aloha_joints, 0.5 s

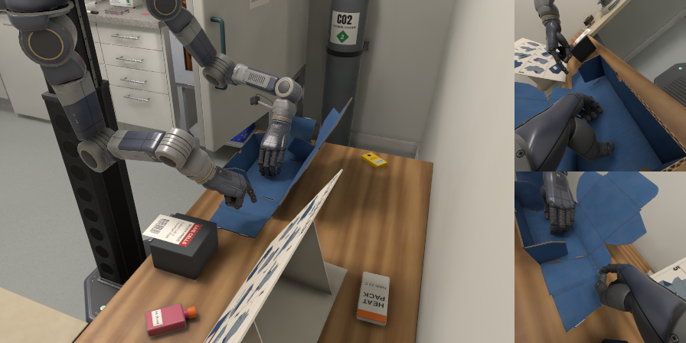R joints -39 11 49 98 21 -82 -44, 458 -139 862, -4 7 -100, 82 58 1, 0, tips 32 78 95, 29 110 122, 5 40 64, -10 37 59, -22 38 54. L joints 47 36 -69 73 70 -79 -78, 453 139 817, 0 0 -100, 0 100 0, 54, tips 16 -13 124, 21 -85 125, 4 -79 125, -12 -81 122, -28 -83 109. Torso joints 642. Base. Camera 841 -853 1507, -33 76 -56, 92 39 -1
[0.818, 0.630, -1.198, 1.274, 1.217, -1.377, -1.368, 0.56, 0.016, -0.013, 0.124, 0.021, -0.085, 0.125, 0.004, -0.079, 0.125, -0.012, -0.081, 0.122, -0.028, -0.083, 0.109, -0.681, 0.197, 0.857, 1.719, 0.362, -1.431, -0.761, 0.00, 0.032, 0.078, 0.095, 0.029, 0.110, 0.122, 0.005, 0.040, 0.064, -0.010, 0.037, 0.059, -0.022, 0.038, 0.054, 0.642, 0.000, 0.000, 0.000]

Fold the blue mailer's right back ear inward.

[0.812, 0.619, -1.204, 1.240, 1.210, -1.357, -1.394, 0.41, 0.015, -0.022, 0.124, 0.021, -0.079, 0.125, 0.004, -0.078, 0.125, -0.013, -0.081, 0.122, -0.028, -0.083, 0.109, -0.698, 0.376, 0.899, 1.456, 0.149, -1.186, -0.483, 0.00, 0.033, 0.078, 0.094, 0.029, 0.110, 0.122, 0.005, 0.041, 0.064, -0.010, 0.037, 0.059, -0.022, 0.038, 0.054, 0.641, 0.000, 0.000, 0.000]
